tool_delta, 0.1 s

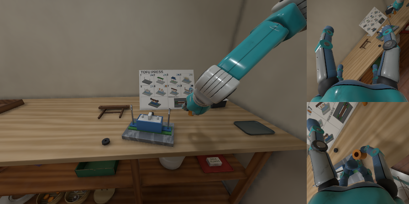R 166 210 392, 9 69 71, -5 72 -69, 62, tips 0 -93 112, 18 0 125, 0 -17 79, -16 0 125. L -411 -28 -30, 38 7 92, 93 -5 -38, 126, tips 0 73 123, 73 0 123, 0 -73 123, -73 0 123. Base. Head -31 24. Camera 361, 0 41 91, 100 0 0

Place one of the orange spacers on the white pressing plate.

R465478480498480482501t500500500i494500498m500500501r505500498 L500500500 B500500500
